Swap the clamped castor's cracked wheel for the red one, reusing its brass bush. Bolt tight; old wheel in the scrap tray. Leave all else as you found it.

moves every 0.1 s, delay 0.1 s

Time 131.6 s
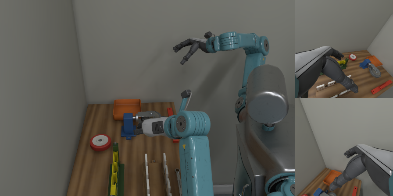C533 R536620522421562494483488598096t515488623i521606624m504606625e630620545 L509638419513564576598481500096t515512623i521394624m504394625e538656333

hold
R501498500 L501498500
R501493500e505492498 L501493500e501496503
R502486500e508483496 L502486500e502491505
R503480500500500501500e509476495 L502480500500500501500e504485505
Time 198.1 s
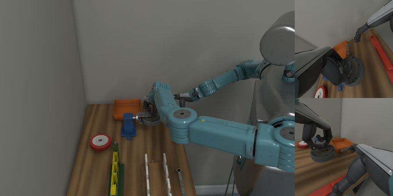C533 R530698521454580462432495573096t515464607i521630607m504630608e631657561 L505692510500600500548500412004t518468606i518441608m506457574e530635417

Lm500500497
Lt500496499i501506498m500500497
Lm500500497
Lm500500497
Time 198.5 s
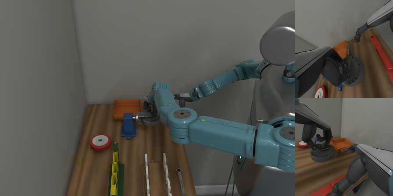C533 R530698521454580462432495573096t515464607i521630607m504630608e631657561 L505692510500600500548500412002t518466606i518442608m507456570e530635417

Lt501496498m500500497
Lm500500497
hold
L500499500m500500497
L500497500
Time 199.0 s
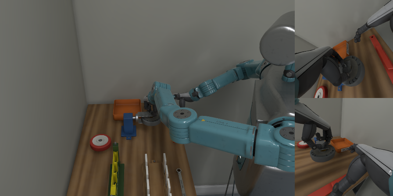C533 R530698521454580462432495573096t515464607i521630607m504630608e631657561 L505692510500600500548500412001t518466606i518442608m507456566e530635417

L500496500
L500495499m500499498
L501494499
L500495500t500495498i501507496
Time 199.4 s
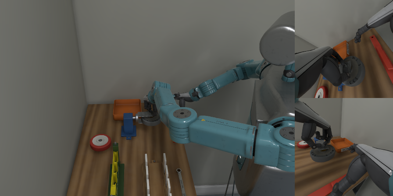C533 R530698521454580462432495573096t515464607i521630607m504630608e631657561 L505691510500600500548500412001t518465605i518442609m507456563e529635417

L500500500t500496499
Lt500495499i502508495
hold
hold
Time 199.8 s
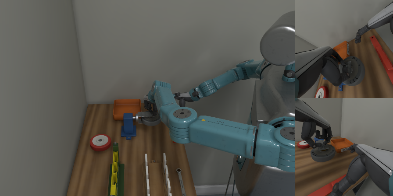C533 R531698521454580462432495573096t515464607i521630607m504630608e631657561 L505691510500600500548500412001t518465606i518442609m507455563e529635417

hold
hold
Lt500497499i500505497
Lt500499500i500501500
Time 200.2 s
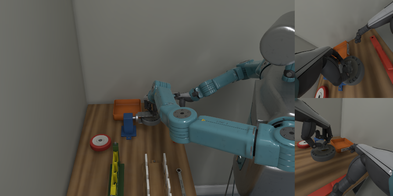C533 R530698521454580462432495573096t515464607i521630607m504630608e631657561 L505691510500600500548500412001t518465606i519442609m507455563e529635417

Lt500501500i500499500
Lt500502500i500499500
Lt500503500i500498499
Lt500502500
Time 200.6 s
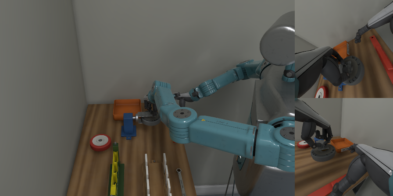C533 R530698521454580462432495573096t515464607i521630607m504630608e631657561 L505691510500600500548500412003t517466606i518440609m507455563e529635417

hold
Lt500499500
hold
Li500499500m500501502
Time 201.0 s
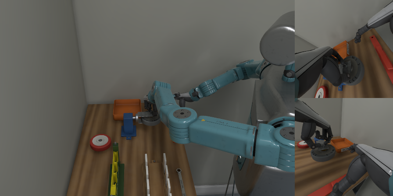C533 R530698521454580462432495573096t515464607i521630607m504630608e631657561 L505691510500600500548500412005t517466606i519439609m507455563e529635417

Lm500501506
L501499500i500500499
L503495501m500500506
L504494502t500501501m500500506
L504498502
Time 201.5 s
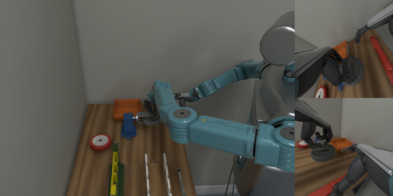C533 R530698521454580462432495573096t515464607i521630607m504630608e631657561 L506690510500600500548500412004t517466606i519439608m507456570e529634417

L504503502m500500503
L504507502
L503507502
hold
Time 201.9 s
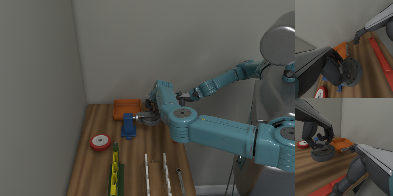C533 R530698521454580462432495573096t515464607i521630607m504630608e631657561 L508691511499600500548500412005t517467606i519439608m507457574e530635418

hold
L500500500
hold
L500500499
L501500497
L499500494
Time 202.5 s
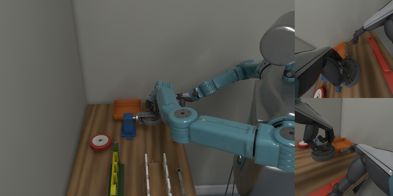C533 R530698521454580462432495573096t515464607i521630607m504630608e631657561 L508692511500600500548500412005t517467607i519439608m507457574e530635417

L490500491
L482500491
L483501497i499502500
L494500506
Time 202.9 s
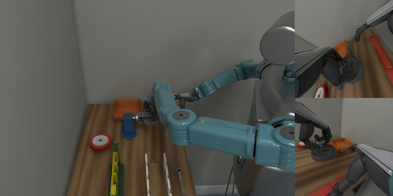C533 R530698521454580462432495573096t515464607i521630607m504630608e631657561 L503692508500600500548500412005t517467607i518438608m507457574e529636416

L510500513i500501500
L518500511
L515500502
L505500493t501498499
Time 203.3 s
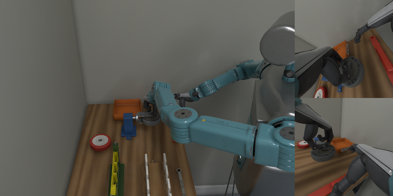C533 R531698521454580462432495573096t515464607i521630607m504630608e631657561 L507692512500600500548500412005t517468607i518439608m507457574e530636418

L491500487
L483500489
L483501497
L494500507
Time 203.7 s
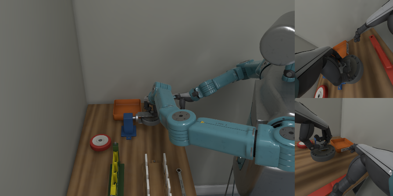C533 R530698521454580462432495573096t515464607i521630607m504630608e631657561 L503692508499600500548500412004t518467606i518438608m507457574e529636416

L509499513e507497512
L518500511e504496507
L516500502e498497498
L505500493
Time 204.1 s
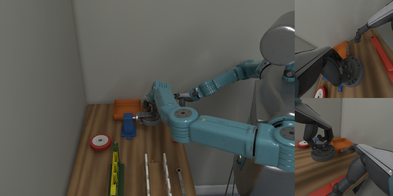C533 R531698521454580462432495573096t515464607i521630607m504630608e631657561 L508692512500600500548500412005t518467606i518439608m507457574e530635418

L491500488
L483500490
L483501497
L494501506i500502499
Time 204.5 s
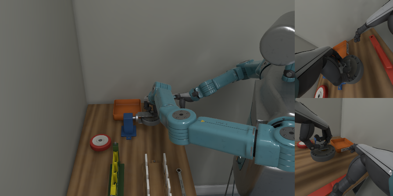C533 R530698521454580462432495573096t515464607i521630607m504630608e631657561 L503692508499600500548500412004t518467606i518438608m507457574e529635416

L510500512
L518500511
L516499503t500499500
L505500493
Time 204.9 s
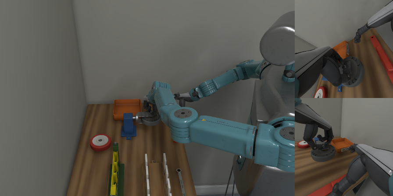C533 R531698521454580462432495573096t515464607i521630607m504630608e631657561 L507692512500600500548500412005t518467606i518439608m507457574e530635418

L490500487
L482500489
L483501497
L495500507
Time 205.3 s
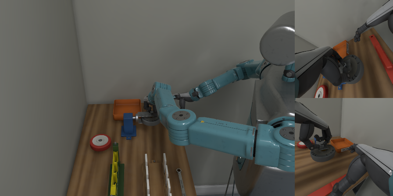C533 R530698521454580462432495573096t515464607i521630607m504630608e631657561 L503692508500600500548500412005t517467607i518439608m507457574e529636416

L510500513
L518500511e504496508
L515500505
L506500499t501498499
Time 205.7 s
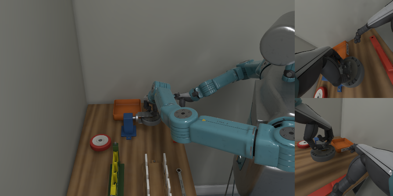C533 R531698521454580462432495573096t515464607i521630607m504630608e631657561 L507692512500600500548500412005t517468607i518439608m507457574e530635419

Lt501499500
hold
hold
Lt500502500i500499500
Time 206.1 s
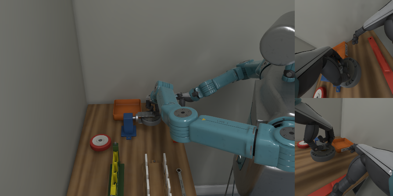C533 R530698521454580462432495573096t515464607i521630607m504630608e631657561 L508692511499600500548500412004t518467607i518439608m507457574e530635418

Lt500503500i500497500
hold
hold
hold
L498500499
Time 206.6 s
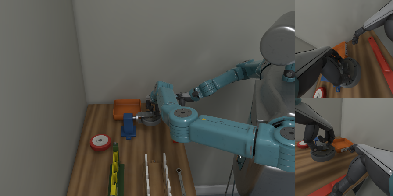C533 R530698521454580462432495573096t515464607i521630607m504630608e631657561 L508692511500600500548500412008t518469607i518436608m507457574e530635418

L495500497
L493500496
L494500497
L497500498
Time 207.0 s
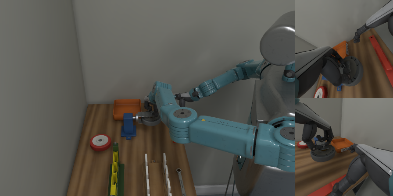C533 R530698521454580462432495573096t515464607i521630607m504630608e631657561 L506692510500600500548500412008t518469607i518436608m507457574e529635417

hold
L500500500
hold
Lt500499500i500501500
Lt500495500i500505500
hold
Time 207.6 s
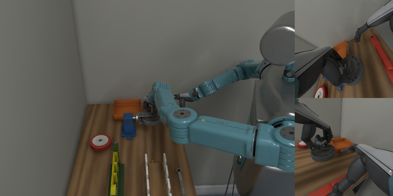C533 R530698521454580462432495573096t515464607i521630607m504630608e631657561 L505692510500600500548500412006t518468607i518438608m507457574e529635417

Li501505500
Lt500501499i500501499
Lt500499498i500503498m500500499
Lt501497497i501505497m500500497
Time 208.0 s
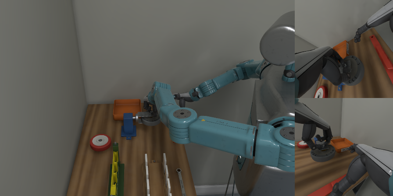C533 R530698521454580462432495573096t515464607i521630607m504630608e631657561 L505692510500600500548500412004t518467606i518440608m507457574e529635417

Lt501496497
Lt501495498i501506498m500500497
Lm500500497
Lm500500497
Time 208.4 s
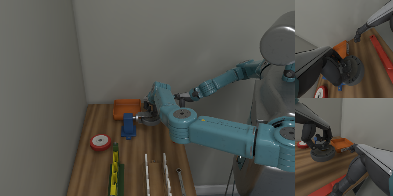C533 R530698521454580462432495573096t515464607i521630607m504630608e631657561 L505692510500600500548500412002t518466605i518441608m507456570e529635417

Lm500500497
Lm500500497
L500499500m500500497
L500497500
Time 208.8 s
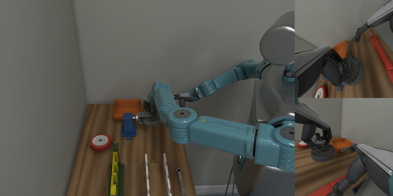C533 R530698521454580462432495573096t515464607i521630607m504630608e631657561 L505692510500600500548500412002t518466606i518441608m507456566e529635417

L500496500m500499497
L500496500
L500495500
hold
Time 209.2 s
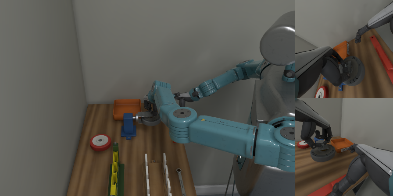C533 R530698521454580462432495573096t515464607i521630607m504630608e631657561 L505690510500600500548500412003t518466606i518441608m507455563e529634417

hold
hold
L500493500
L500486500
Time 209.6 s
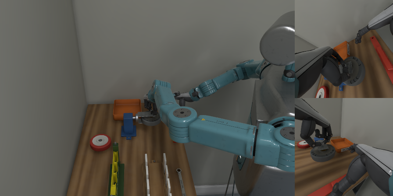C533 R530698521454580462432495573096t515464607i521630607m504630608e631657561 L505689510500600500548500412003t518466606i518441608m507455563e529633417

L500483499
L500484499
L500485500
L500485500
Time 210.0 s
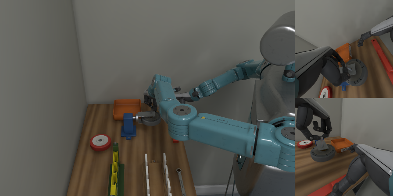C533 R530698521454580462432495573096t515464607i521630607m504630608e631657561 L505682510500600500548500412003t518466606i518441608m507455563e528630416

L500487500
L500490500
L500494500
hold
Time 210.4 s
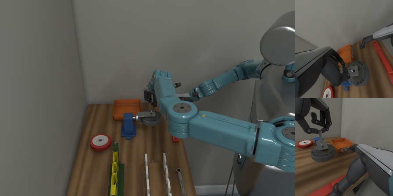C533 R530698521454580462432495573096t515464607i521630607m504630608e631657561 L505678510500600500548500412002t518466606i518442608m507455563e528628416

hold
hold
hold
R495496500498499503500t500505505i500494505m500495505 L491492495
R489490499496498506500t500511509i500489510m500489510 L481484489
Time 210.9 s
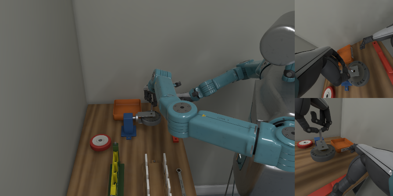C533 R530698521454580462432495573096t515464607i521630607m504630608e631657561 L505677509500600500548500412002t518466606i518442608m507455563e528627416

R481479499495498508500t500512509i500488510m500489510 L469484482t500495498i501506497
R474470498495498507500t500510506i500491506m500490507 L460488477e494494487
R470470495498501499500t500506504i500493504m500494504 L454492475e495495490
R471475491502504492500t500500501i500497501m500499500 L453495475
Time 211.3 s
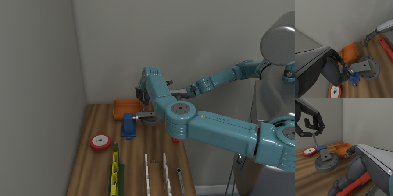C533 R521688520448573456431494572096t515477617i521617617m504617619e624658561 L491671501500600500548500412002t517466606i518442607m507455563e525625411

R478486490504505490500t500495497i500496502m500498500 L458497478
R486495491504503492500t500496497i500499501m500499501 L465497481
R491507492t500502500m500499501 L477497488
R491516493500501499500t500504502i500501500 L486497493
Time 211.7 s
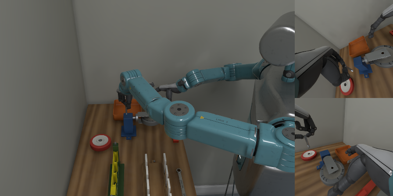C533 R513683516455581462434499575096t515474616i521614619m504615620e610660556 L474669492500600500548500412002t517466606i518442607m507455563e526625412

R490522492i500499500 L493498497
R490522491500500500500t500503501i500497501m500498501e492509490
R492519492t500499500i500501500m500499500
R493515494t500500501m500501500
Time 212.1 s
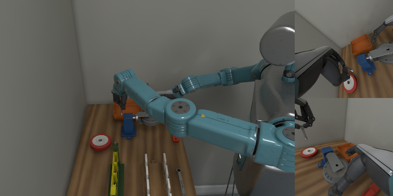C533 R509692513456581462434499575096t515479618i521612620m504614621e607664552 L471669491500600500548500412002t517466606i518442607m507455563e527624413

R495512495
R496509496t500501500m500501500
Lt502495498
R499501500 L500500500
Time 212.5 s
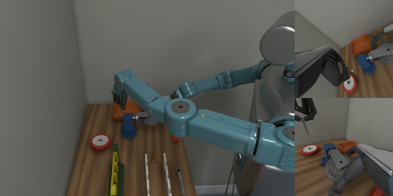C533 R506697510456581462434499575096t515479618i521615619m504615621e605667550 L471669491500600500548500412002t517466606i518442607m507455563e527624413

hold
R500500500
Rt500502501i500495503m500496502
Rt500507505i500489506m500491505
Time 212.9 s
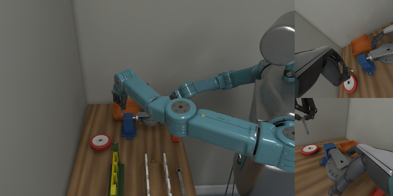C533 R506697511455581462434499575096t515479618i521615620m504615621e605667550 L471669491500600500548500412002t518466606i518442607m507455563e527624413

Rt500510505i500485505m500487504
Rt500510504i500486503m500488502
Rt500512503i500498501m500489501
Rt500499500i500506499
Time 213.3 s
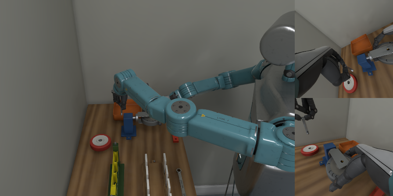C533 R506697511455581462434499575096t515488623i521601624m504601625e605667550 L471669491500600500548500412002t518466606i518442607m507455563e527624414

Rt500502501i500492502m500498501
Rt501512503i500483503m500494501
Rt501526504i500478502m500492500
Rt501530504m500491500
